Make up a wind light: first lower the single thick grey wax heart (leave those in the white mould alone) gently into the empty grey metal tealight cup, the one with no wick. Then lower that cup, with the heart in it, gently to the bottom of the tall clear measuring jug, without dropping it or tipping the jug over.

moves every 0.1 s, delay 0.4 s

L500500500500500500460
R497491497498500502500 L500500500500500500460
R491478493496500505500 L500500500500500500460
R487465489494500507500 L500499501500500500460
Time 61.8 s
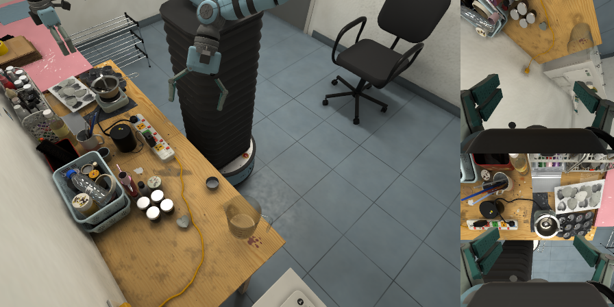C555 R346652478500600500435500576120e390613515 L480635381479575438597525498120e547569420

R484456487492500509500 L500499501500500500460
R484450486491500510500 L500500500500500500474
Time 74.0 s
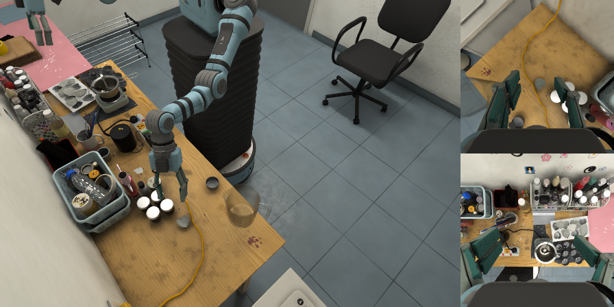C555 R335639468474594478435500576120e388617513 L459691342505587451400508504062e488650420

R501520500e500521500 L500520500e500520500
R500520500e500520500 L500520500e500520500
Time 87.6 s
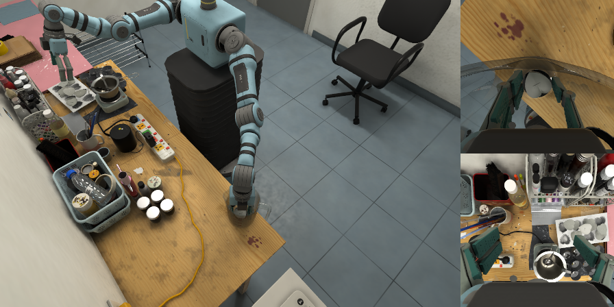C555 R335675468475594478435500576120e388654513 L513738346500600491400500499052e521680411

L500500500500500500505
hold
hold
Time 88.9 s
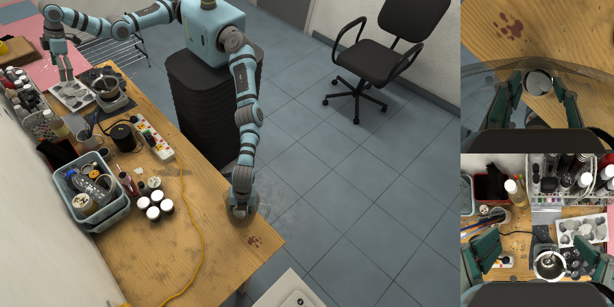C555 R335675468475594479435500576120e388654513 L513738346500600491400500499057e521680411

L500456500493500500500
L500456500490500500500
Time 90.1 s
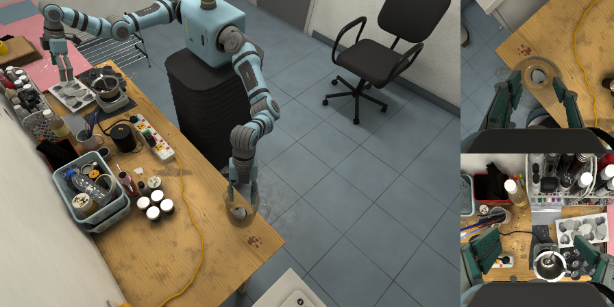C555 R335675468475594479435500576120e388654513 L513703346501596471400500499057e534674412

L470487516491507501534
L465493519491508502500
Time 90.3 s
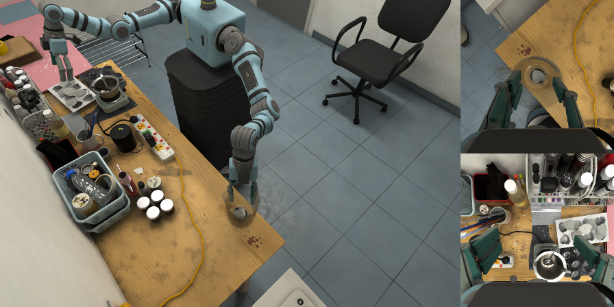C555 R335675468475594479435500576120e388654513 L513703346500596471400500499057e534674412

L465498519491509502500
L469500517493508502500
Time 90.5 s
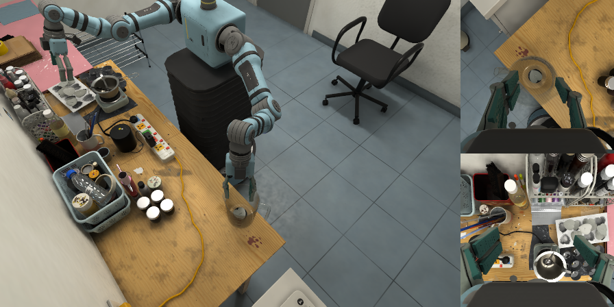C555 R335675468475594479435500576120e388654513 L510699348500594466400500502074e535674413

L478500512495506502500
L488501506
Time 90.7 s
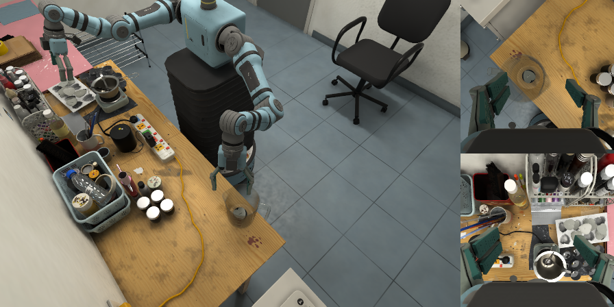C555 R335675468475594479435500576120e388654513 L503697351498591459400501507100e538675414

L496500502
hold
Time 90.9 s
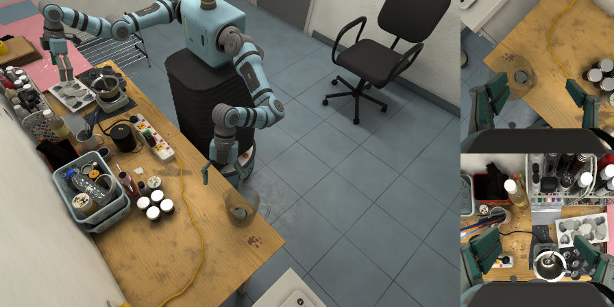C555 R335675468475594479435500576120e388654513 L497696354495589454401501512100e539677415

hold
hold
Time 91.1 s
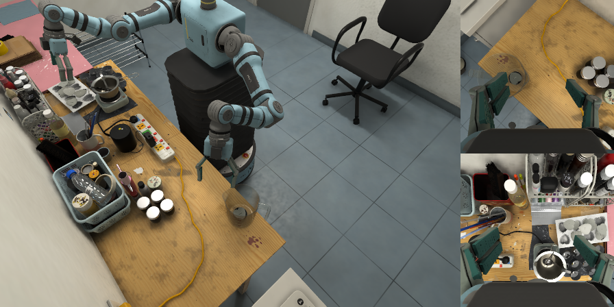C555 R335675468475594479435500576120e388654513 L492697358492586450401501517100e538678415

hold
hold
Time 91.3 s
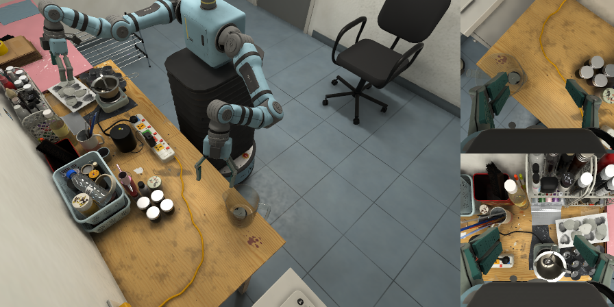C555 R335675468475594479435500576120e388654513 L491697358492586450401500517100e538679415

hold
hold
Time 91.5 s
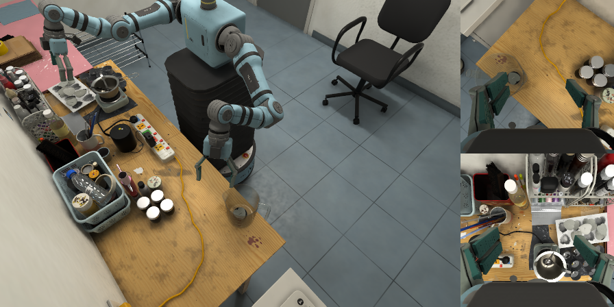C555 R335675468475594478435500576120e388654513 L492697358491587451401500517100e538679415

hold
hold
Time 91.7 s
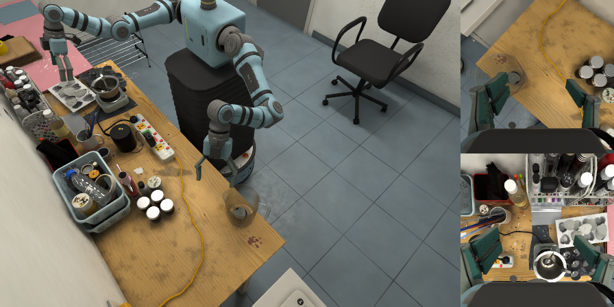C555 R335675468475594478435500576120e388654513 L491697358491587451401500517100e538679415

hold
hold
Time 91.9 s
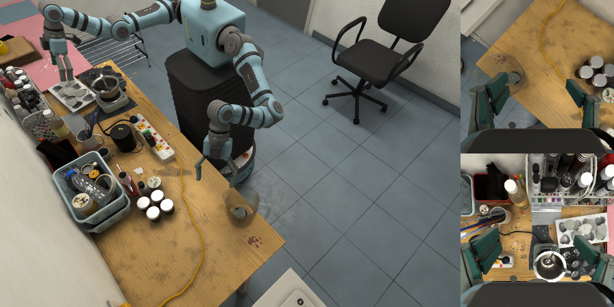C555 R335675468475594478435500576120e388654513 L491697358491587451401500517100e538679415

hold
hold
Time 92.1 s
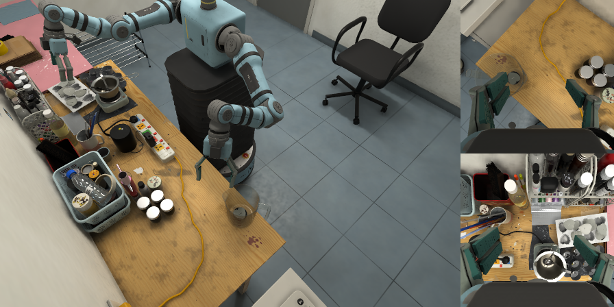C555 R335675468475594478435500576120e388654513 L491697358491587451401500517100e538679415

done
